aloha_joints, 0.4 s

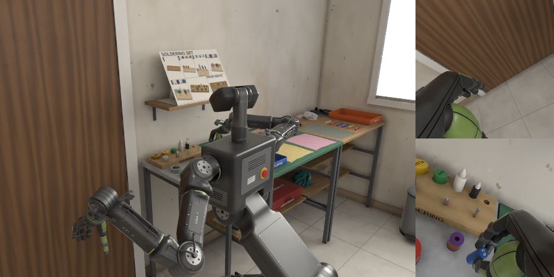R joints 108 86 -101 121 -112 60 -124, 459 -360 76, 12 16 -98, 97 -21 8, 11, tips 15 32 125, 24 59 125, 7 57 125, -10 41 61, -21 40 55. L joints -48 42 94 114 90 -98 -24, 156 569 65, 0 0 -100, -100 0 0, 96, tips 15 12 123, 21 -106 124, 4 -106 125, -13 -107 122, -28 -104 102. Torso joints 263. Base. Camera -716 1004 711, 63 -71 -31, -75 -67 0
[-0.841, 0.731, 1.642, 1.987, 1.566, -1.713, -0.425, 1.00, 0.015, 0.012, 0.123, 0.021, -0.106, 0.124, 0.004, -0.106, 0.125, -0.013, -0.107, 0.122, -0.028, -0.104, 0.102, 1.878, 1.496, -1.769, 2.105, -1.957, 1.054, -2.156, 0.12, 0.015, 0.032, 0.125, 0.024, 0.059, 0.125, 0.007, 0.057, 0.125, -0.010, 0.041, 0.061, -0.021, 0.040, 0.055, 0.263, 0.000, 0.000, 0.000]

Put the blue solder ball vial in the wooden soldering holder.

[-0.841, 0.730, 1.643, 1.987, 1.566, -1.713, -0.426, 1.00, 0.015, 0.012, 0.123, 0.021, -0.106, 0.124, 0.004, -0.106, 0.125, -0.013, -0.107, 0.122, -0.028, -0.104, 0.102, 1.917, 1.366, -1.862, 1.900, -1.951, 0.937, -2.203, 0.00, 0.015, 0.038, 0.123, 0.023, 0.056, 0.125, 0.006, 0.054, 0.124, -0.010, 0.042, 0.060, -0.021, 0.040, 0.054, 0.263, 0.000, 0.000, 0.000]
